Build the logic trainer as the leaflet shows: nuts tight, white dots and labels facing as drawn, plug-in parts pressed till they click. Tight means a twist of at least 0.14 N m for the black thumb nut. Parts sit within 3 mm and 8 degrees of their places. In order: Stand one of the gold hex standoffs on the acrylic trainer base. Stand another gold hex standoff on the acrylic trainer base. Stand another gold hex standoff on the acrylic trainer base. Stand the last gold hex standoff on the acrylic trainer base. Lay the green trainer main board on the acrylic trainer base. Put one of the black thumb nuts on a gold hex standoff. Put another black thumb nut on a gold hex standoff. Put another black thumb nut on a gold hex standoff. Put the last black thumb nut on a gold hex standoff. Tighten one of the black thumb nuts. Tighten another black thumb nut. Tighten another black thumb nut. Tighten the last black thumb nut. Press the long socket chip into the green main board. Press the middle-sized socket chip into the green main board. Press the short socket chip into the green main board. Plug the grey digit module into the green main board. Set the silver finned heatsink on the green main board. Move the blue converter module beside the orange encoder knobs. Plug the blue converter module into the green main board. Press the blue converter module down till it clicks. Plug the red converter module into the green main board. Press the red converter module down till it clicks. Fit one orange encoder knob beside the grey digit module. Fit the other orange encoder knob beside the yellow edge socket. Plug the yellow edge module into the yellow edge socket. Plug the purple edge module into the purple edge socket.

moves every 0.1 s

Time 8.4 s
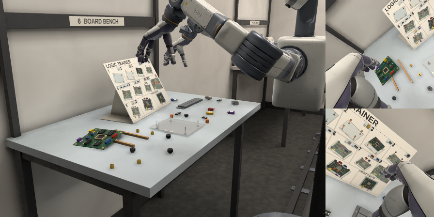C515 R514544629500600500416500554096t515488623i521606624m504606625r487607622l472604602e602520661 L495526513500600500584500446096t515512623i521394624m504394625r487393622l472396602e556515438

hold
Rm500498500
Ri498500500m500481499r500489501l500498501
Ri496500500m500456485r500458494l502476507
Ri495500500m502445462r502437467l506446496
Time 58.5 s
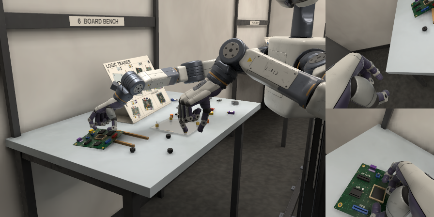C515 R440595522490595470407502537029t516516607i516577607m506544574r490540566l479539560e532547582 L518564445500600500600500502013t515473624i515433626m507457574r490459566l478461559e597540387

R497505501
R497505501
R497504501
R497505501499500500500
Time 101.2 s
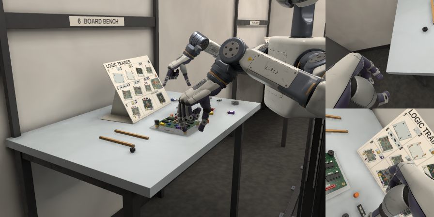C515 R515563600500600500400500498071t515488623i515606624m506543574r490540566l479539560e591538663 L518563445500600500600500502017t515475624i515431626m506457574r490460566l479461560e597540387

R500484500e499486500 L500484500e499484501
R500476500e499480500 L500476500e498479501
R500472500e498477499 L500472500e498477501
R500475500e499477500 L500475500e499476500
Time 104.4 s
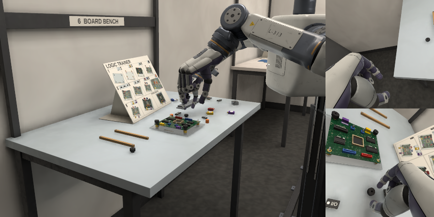C515 R530591601500600500411500455016t515524624i516568625m506543574r490540566l478539559e608515666 L518544445500600500600500502017t515475624i515431626m506457574r490460566l479461560e597520387

R494507497t500499500
R493512496500499500500
R494515497
R496515498
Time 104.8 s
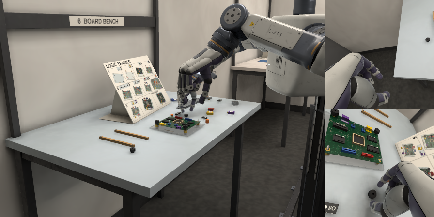C515 R527596600500600500411500454018t515523624i516570625m506543574r490540566l478539560e605519665 L518544445500600500600500502017t515475624i515431626m506457574r490460566l479461560e597520387

R498515499
R500512500
R501506500
hold
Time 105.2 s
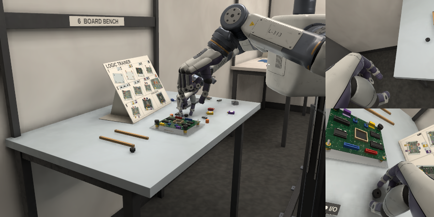C515 R527600600500600500411500454018t515523624i516570625m506543574r490540566l478539560e603521665 L518544445500600500600500502017t515475624i515431626m506457574r490460566l479461560e597520387

hold
hold
Rt500505500i500497501
hold
Rt500505500i500496500
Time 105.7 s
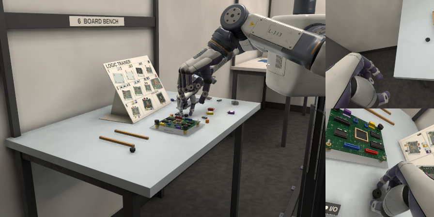C515 R527600600500600500411500454014t515527624i516568626m506543574r490540566l478539560e603521665 L518544445500600500600500502017t515475624i515431626m506457574r490460566l479461560e597520387

Rt500504500i500494500
Rt500504500i500494500
Rt500504500i500495500
Rt500502500i500496500
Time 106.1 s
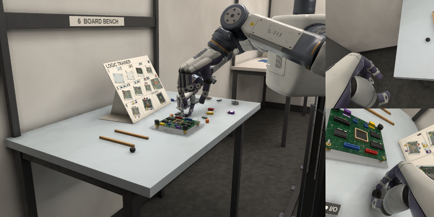C515 R527600600500600500411500454007t515531625i516563626m506543574r490540566l478539560e603521665 L518544445500600500600500502017t515475624i515431626m506457574r490460566l479461560e597520387

Rt500504499i500494499l501500499
Rt500508498i501490497m500500497r500500497l501500497
Rt501510497i502489496
Rt501513496i502488496m500500497r500500497l501500497
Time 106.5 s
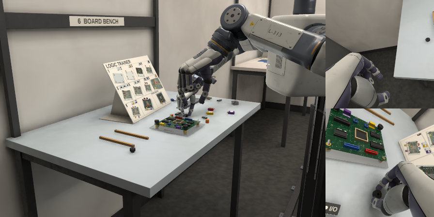C515 R527600600500600500411500454006t515531625i516560625m506543572r490540563l479539557e603521665 L518544445500600500600500502017t515475624i515431626m506457574r490460566l479461560e597520387

Rm500500497r500500497l501501497
Rt501509498i501493498m500500497
Rt500506499i500494499m500500497r500500497l500500498
Rm500500497r500501498l500501498
